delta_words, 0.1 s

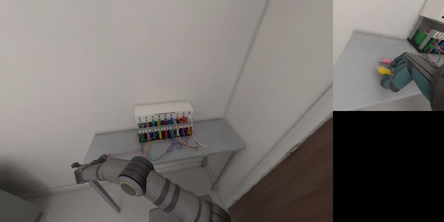R -404 667 368, -43 88 19, 41 0 91, 5, tips 15 26 90, 15 50 92, 6 37 54. Base. Camera 1543, 0 59 81, 100 0 0

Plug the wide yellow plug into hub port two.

R up 17 close 5t500503498i501496498m500500499 B500500500
